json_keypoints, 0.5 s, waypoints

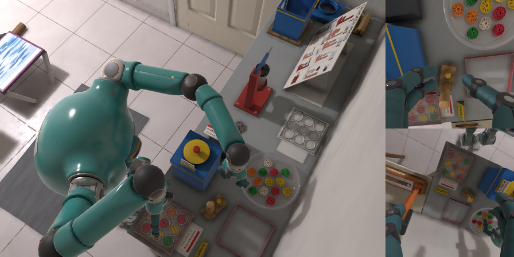R 336 -283 448, 0 0 -100, 0 100 0, 126, tips 0 -75 146, 12 74 147, -12 74 147. L 544 -96 193, 0 0 -100, 82 -57 0, 36, tips 0 27 145, 12 -26 147, -12 -26 147. Base. Camera 477 -511 1440, -7 43 -90, 99 11 -2
{"right": {"points": [336.3, -283.0, 567.6, 336.3, -356.2, 447.6, 336.4, -210.1, 447.5], "thumb": [0.0, -74.9, 145.6], "index": [11.5, 73.6, 146.7], "middle": [-11.5, 73.6, 146.7]}, "left": {"points": [544.5, -96.7, 313.2, 567.1, -112.3, 193.1, 521.2, -80.5, 193.3], "thumb": [0.0, 26.9, 145.4], "index": [11.5, -26.1, 146.7], "middle": [-11.5, -25.9, 146.8]}, "base": [0.0, 0.0, 0.000]}

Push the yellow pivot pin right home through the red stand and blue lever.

{"right": {"points": [336.2, -283.1, 567.6, 336.2, -356.1, 447.5, 336.4, -210.0, 447.6]}, "left": {"points": [508.7, -155.2, 272.9, 528.8, -175.3, 153.0, 489.5, -135.5, 152.7], "thumb": [0.0, 27.0, 145.3], "index": [11.5, -25.9, 146.6], "middle": [-11.5, -26.0, 146.7]}}
